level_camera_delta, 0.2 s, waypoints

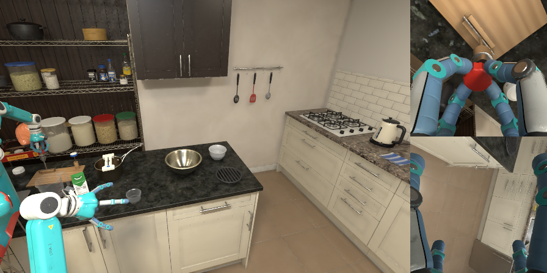R -321 543 549, 46 61 64, 87 -45 -19, 126, tips 0 -73 123, 72 0 123, 0 72 123, -72 0 123. L -1059 714 1199, 1 100 -8, 37 -8 -92, 22, tips 0 17 123, 18 0 123, 0 -19 122, -18 0 122. Base. Camera 886, 1 44 90, 100 -1 0

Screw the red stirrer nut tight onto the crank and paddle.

R500500500 L501499498500500500485t500485492i479498489m502522488r520497489 B500500500
